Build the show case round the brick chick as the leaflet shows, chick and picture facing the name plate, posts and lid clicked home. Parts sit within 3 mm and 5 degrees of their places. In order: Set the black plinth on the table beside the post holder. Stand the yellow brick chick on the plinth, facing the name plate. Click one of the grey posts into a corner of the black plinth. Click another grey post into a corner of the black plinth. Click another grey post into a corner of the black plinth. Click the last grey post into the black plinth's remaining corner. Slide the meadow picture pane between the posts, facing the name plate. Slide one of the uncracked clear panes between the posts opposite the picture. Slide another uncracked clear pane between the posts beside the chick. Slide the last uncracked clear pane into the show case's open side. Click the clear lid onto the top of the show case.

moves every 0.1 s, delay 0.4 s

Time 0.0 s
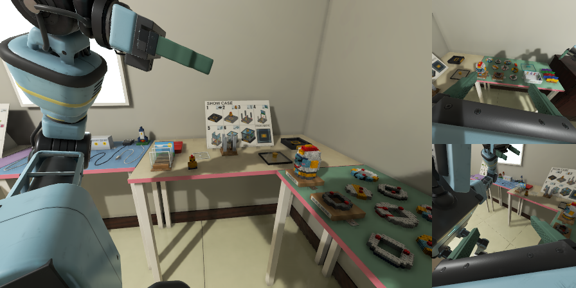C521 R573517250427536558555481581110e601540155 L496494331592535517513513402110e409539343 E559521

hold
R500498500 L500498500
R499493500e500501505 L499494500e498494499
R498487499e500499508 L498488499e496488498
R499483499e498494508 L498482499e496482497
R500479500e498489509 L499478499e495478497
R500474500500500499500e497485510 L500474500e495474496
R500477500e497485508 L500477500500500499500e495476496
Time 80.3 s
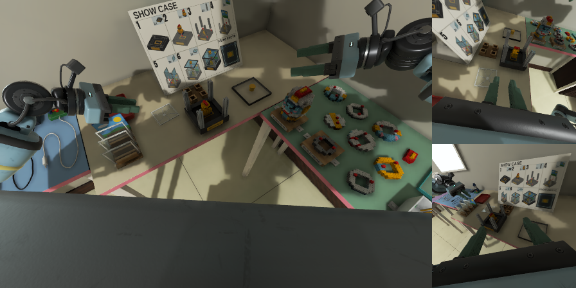C560 R552571356416541536539500592080e632546267 L435597338570557543553500415021e370584245 E503560

L472509499
L483507500
L492504500
hold
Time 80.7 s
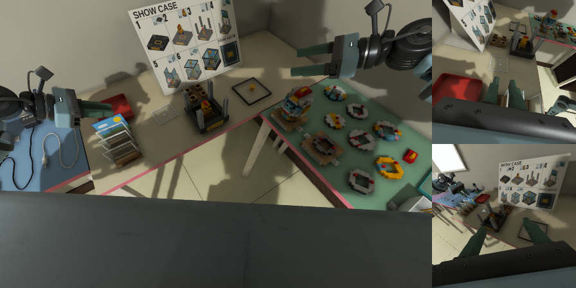C560 R552571356416541536539500592080e632546267 L416602337570558542552500415021e367582238 E503560

hold
hold
hold
L502508502498500499500
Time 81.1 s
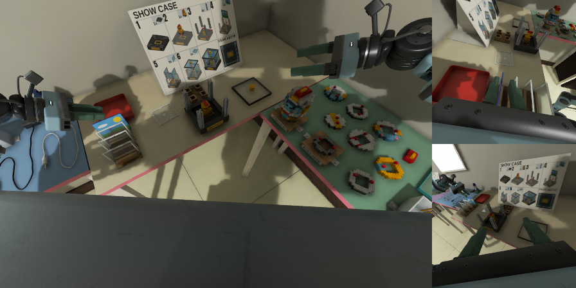C560 R552571356416541536539500592080e632546267 L411604337569559542552500415021e366581238 E503560

L504517504496499498500
L504521504496499498500
L503521503498499499500
L501518501
L500514499
L500507499
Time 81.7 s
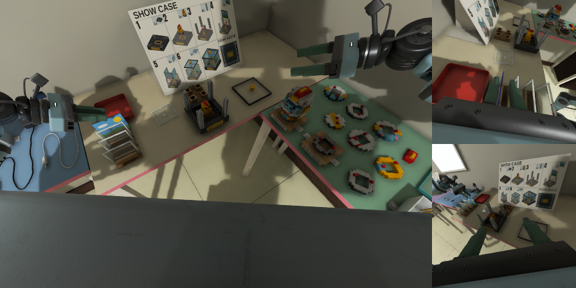C560 R552571356416541536539500592080e632546267 L412608338570559540552496415021e368584239 E503560

hold
hold
L500500500500500500479
hold
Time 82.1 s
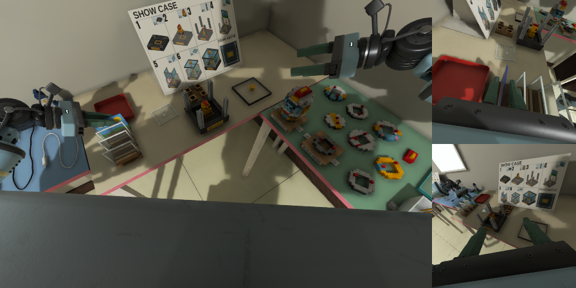C560 R552571356416541536539500592080e632546267 L413615338570559540553494415021e370586239 E503560

hold
hold
hold
hold
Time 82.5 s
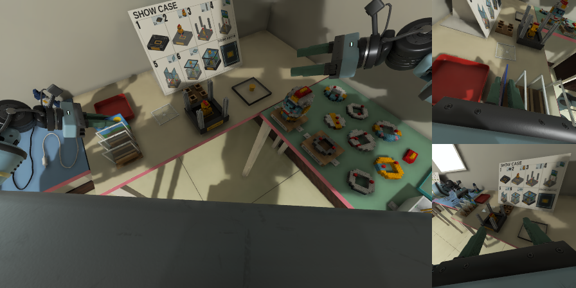C560 R552571356416541536539500592080e632546267 L413615338570559540553495415003e370586239 E503560

L500491501
L502480502
L511473505
L521471509500500501500
L531471514
L538471516500500501500e510501527
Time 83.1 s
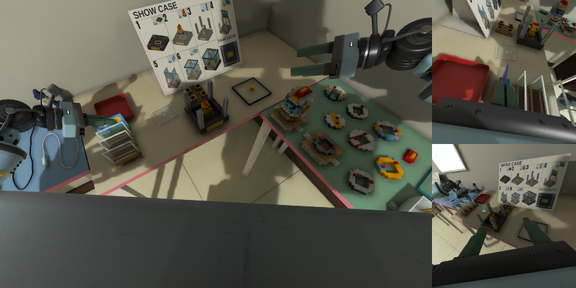C560 R552571356416541536539500592080e632546266 L413613339570559540553495415002e369585240 E503560

L541472517
L541472517501499501500
L542473517501499502500
L543475517
